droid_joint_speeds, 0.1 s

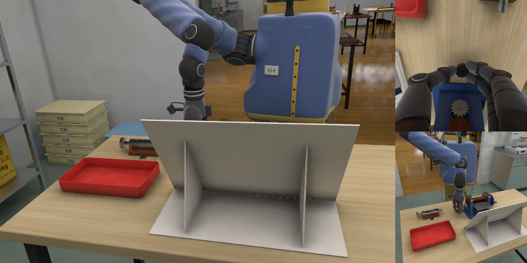R joints 127 25 -127 105 -63 27 -27, 763 -129 42, 0 0 -100, -98 -20 0, 19, tips 0 -22 176, 15 19 177, -15 21 177. Torso joints 448. Camera 1589 312 492, -82 -43 -38, -44 89 -7

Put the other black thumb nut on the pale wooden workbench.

[-0.08, 0.05, 0.00, 0.01, 0.07, -0.07, 0.00, 0.97, 0.000, 0.000, 0.000, 0.000, 0.000, 0.000, 0.000, 0.000, 0.000, 0.001]
